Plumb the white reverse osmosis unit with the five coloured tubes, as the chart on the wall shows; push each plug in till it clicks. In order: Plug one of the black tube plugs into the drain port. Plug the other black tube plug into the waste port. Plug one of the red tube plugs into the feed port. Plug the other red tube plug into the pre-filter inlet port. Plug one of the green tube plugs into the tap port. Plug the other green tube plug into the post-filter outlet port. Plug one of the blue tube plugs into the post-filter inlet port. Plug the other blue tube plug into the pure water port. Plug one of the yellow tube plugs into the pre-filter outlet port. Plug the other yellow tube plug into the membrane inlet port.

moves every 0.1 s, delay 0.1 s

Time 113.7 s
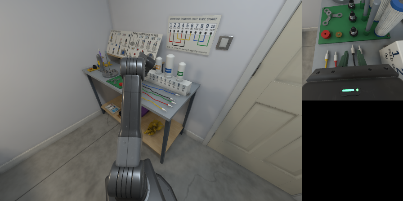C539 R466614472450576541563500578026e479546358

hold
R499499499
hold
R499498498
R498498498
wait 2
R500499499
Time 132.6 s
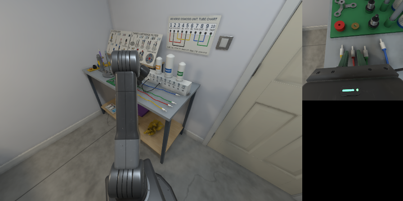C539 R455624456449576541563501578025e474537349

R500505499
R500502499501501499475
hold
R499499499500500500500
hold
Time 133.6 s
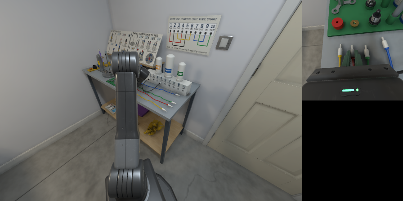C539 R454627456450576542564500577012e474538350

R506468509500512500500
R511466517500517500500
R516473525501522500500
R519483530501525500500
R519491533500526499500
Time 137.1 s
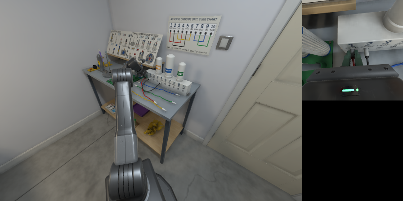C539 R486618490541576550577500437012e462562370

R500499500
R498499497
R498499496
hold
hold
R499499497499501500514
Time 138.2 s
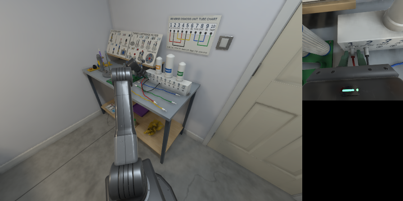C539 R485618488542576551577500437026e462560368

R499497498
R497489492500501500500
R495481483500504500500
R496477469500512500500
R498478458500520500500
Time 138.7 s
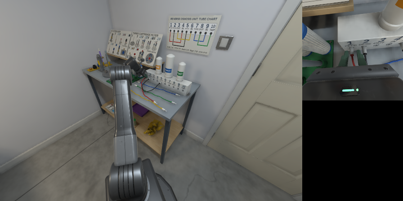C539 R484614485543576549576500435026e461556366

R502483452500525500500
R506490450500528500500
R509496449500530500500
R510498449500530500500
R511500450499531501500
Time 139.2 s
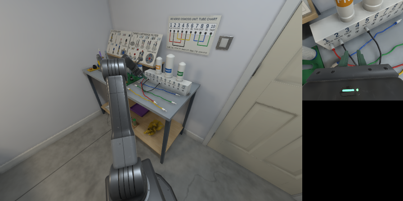C539 R486607461560576526540500408026e459546356

R512502451499531501500
R513503452499531500500
R513503452500531500500
R514505452500531500500
R514505453499531501500
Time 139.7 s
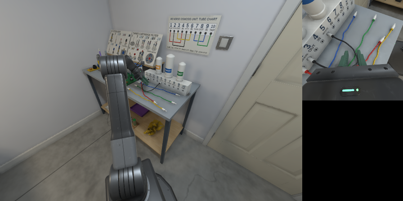C539 R492608436564576491485501401026e461541352

R514506453499531501500
R514506455500531500500
R512505459500527500500
R510505465500523501500
R507504474500517501500
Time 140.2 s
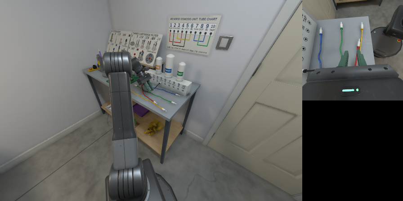C539 R500612411548577458434501425026e468537348

R505502483500512500500
R502501491499506500500
R501500496
R500500499500501500500
R500499499
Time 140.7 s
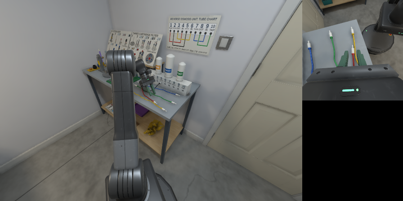C539 R502613405541577451423500436026e470536348

hold
hold
hold
R500500499
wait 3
R502504496500500500492
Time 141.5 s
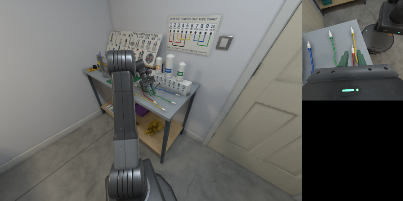C539 R502613405541577451423500436026e470536348

R505510493
R507516491
R507521490
R505522491500501500500
R504519493
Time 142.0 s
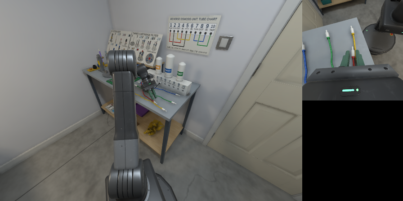C539 R505621401540577450423500437018e471536348

R502514496
R501510498
R500506499
R501503500
R507504504
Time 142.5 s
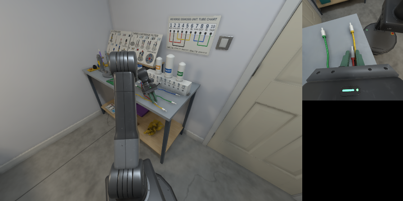C539 R506627400540577450422500437018e472537350

R512504509
R509504509
R503504506
R500504504
R500504503502500500481
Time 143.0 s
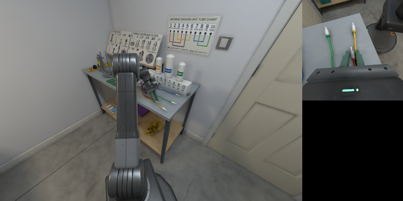C539 R508627403540576449422499438019e473540353

hold
hold
hold
R500503502501499500500
R500494503501495500500
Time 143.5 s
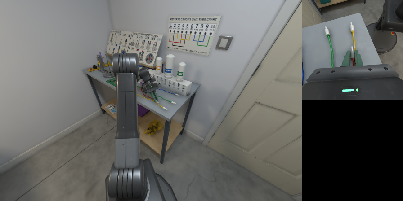C539 R508627404540576449422499438012e473540353

R499483505502490500500
R496472508501482500500
R493468514500475500500
R491473520500471499500
R490481524501469499500
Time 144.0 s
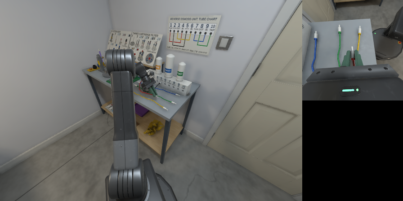C539 R506616409553577464444500417012e470535347

R490488526500467500500
R490492527500467500500
R489495528501468500500
R489497529501468500500
R491498530500468500500
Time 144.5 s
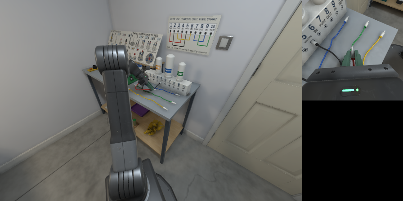C539 R501611424564577500501500400012e466531340

R493499532500468500500
R496500535500468501500
R499502538501469501500
R506505542501471501500
R512509544501474500500
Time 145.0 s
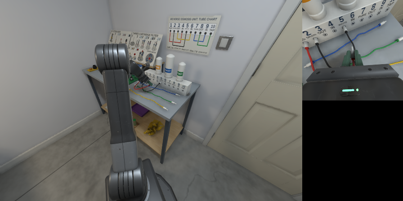C539 R498611443553577535556499417012e467529338

R516512541501480500500
R516512535501486500500
R514510525500492501500
R510508516500496501500
R506504507501498500500
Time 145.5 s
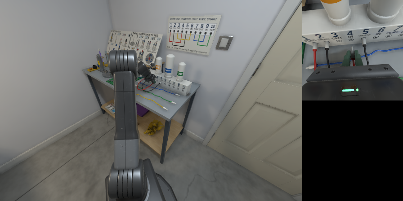C539 R505617461541577549577500436012e472536348

hold
R500499499
hold
hold
R500497500501501499500
R501495501502500499500
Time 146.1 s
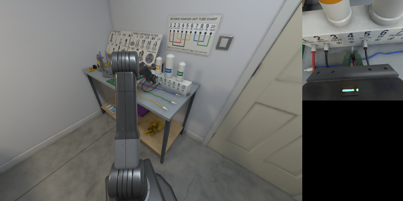C539 R506618463540577550578500437012e473537350

R503496503501500499500
R505498504
R505499505
R505499506
R506499507
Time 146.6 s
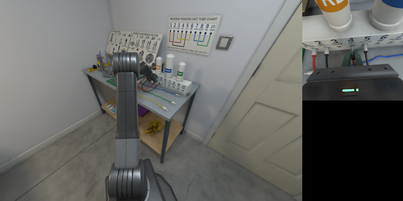C539 R508617465541576551578500437012e474539351

R506499507
R507498507
R507498508
R505498506
R505498506
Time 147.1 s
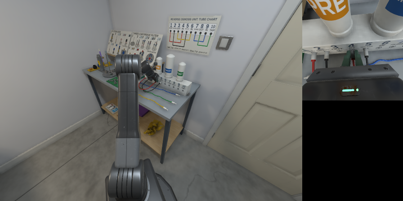C539 R511617469541577549577500437012e475541354

hold
hold
R502498501
R499498498
R499498497
hold
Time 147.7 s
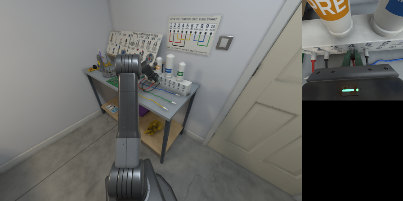C539 R511617468541576550578500437012e475541354

R500498498
hold
R500498498500500500510
hold
hold
hold
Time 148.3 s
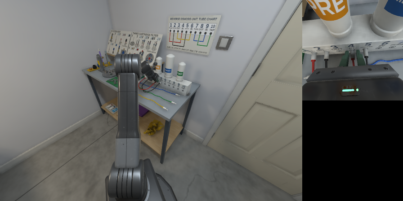C539 R511617468541576551578500437022e475541353

hold
R498501498
R498501497
R498501497499500501500
R498501498
R499501498499500501500
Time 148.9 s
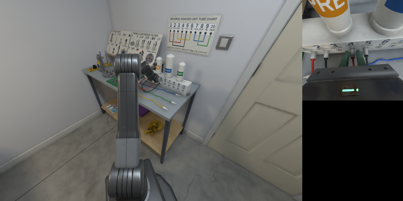C539 R510618467541576550578500437022e475540353

hold
hold
R499499499500500500478
hold
hold
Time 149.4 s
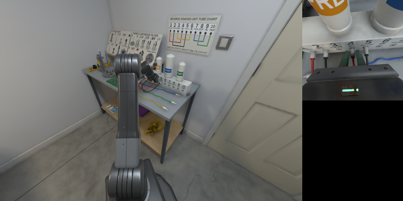C539 R510618467540577550578500437022e475541353

hold
hold
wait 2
R501498501
R503498503
R505499505
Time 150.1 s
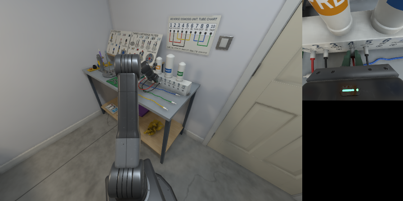C539 R510618467540578549578500437012e475541354

R506499506
R506499507
hold
R505499505
R504499504
R502499501502500499500
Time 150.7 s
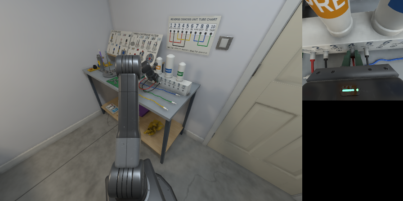C539 R511618469540578548578500437012e476542355

R499499498
R499499497
hold
hold
R500498498500500500513
hold
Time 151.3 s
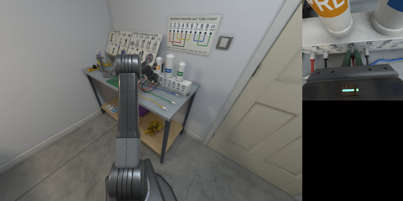C539 R510619468540577550578500437012e475541354

hold
hold
R498494495500502500500
R495484487500504500500
R496476474500509500500
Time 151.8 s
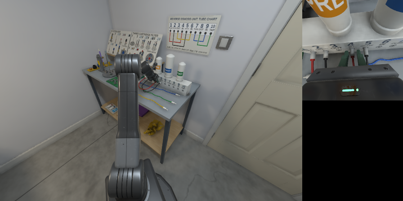C539 R510618467540577550577500436025e475540353

R502474460500518500500
R510480452499527500500
R515488450499531500500
R518496450500533500500
R520500450500534501500
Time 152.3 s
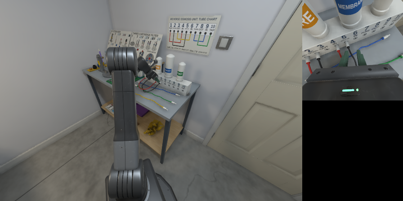C539 R514607445557577528545500410025e473531342

R522502452499534501500
R523504453499534500500
R524506453499534500500
R525507454500534500500
R523507457500532501500
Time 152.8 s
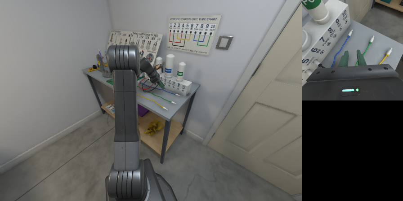C539 R525609422562578494491500400025e476531341

R521507461500529501500
R517506469500524500500
R512504478499517500500
R506502486499510500500
hold
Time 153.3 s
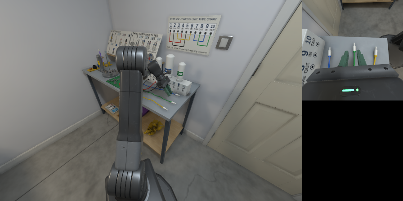C539 R535613405552579467446500416025e482532342

R500499498500501500500
R500499499
hold
R501502498
R503507497
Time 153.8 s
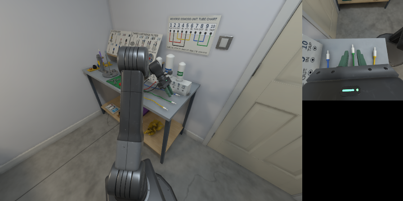C539 R536613403551578464443500418025e483532343

R506513494
R508519493
R508522493
R506521494
R504517496
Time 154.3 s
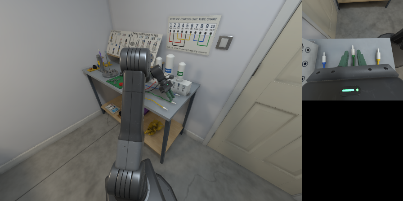C539 R539621401551578464443500418025e485533344

R501512498
R500507499
R499503499
R499501498500500500475
hold
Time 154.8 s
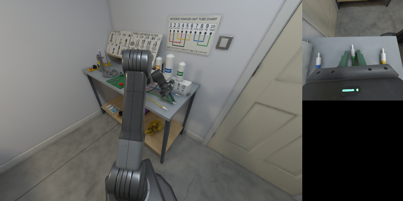C539 R540628400551578464443500418025e486535346

hold
R500499499
hold
hold
R499495499501497500500
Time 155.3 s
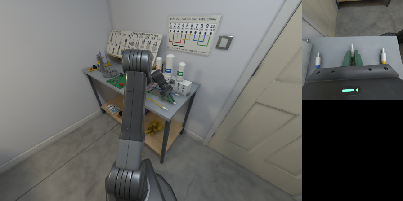C539 R540628400551578464443500418012e486535346

R500487499501492500500
R501481500500485500500
R502481501500477500500
R502483502500473500500
R503486502500471500500
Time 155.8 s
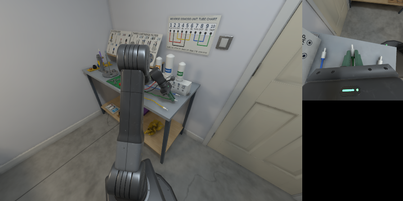C539 R541621401558579479467500406012e484530339

R505491503500471500500
R505494504501471500500
R506496504501471500500
R508496504500471500500
R512497505500471500500
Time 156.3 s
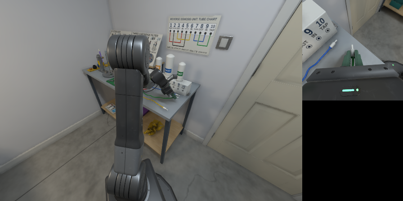C539 R544617404561579512520500402012e484522325

R517497506501471500500
R524498508501471500500
R532499512500472500500
R527501519500476500500
R509502528500481500500
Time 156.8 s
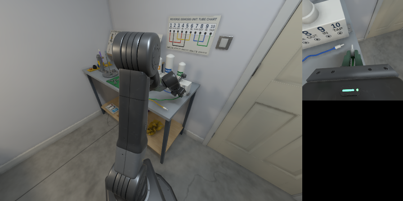C539 R556617409546579541567500425012e490520319

R497503529500488499500
R498502524500494499500
R501501515500497500500
R501500506
hold
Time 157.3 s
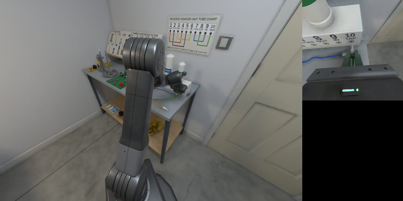C539 R557618421539578548578500437012e494524326

hold
hold
hold
hold
hold
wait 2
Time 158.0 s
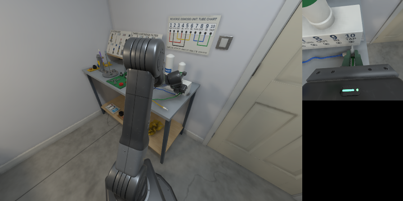C539 R557618421539578548578500437012e494524326

R501499503
R504499506
R505499507
R505499506
R505499506
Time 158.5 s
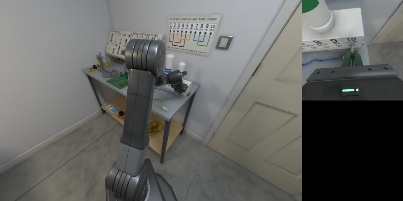C539 R559618424539579548578500437012e495525328

R506499507
R507499509
R507499509
R507499508
R505499506
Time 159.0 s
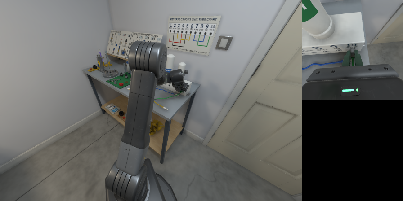C539 R562618427539579547577500437012e496527332

hold
hold
R501499502
R499499498
R498499498
hold
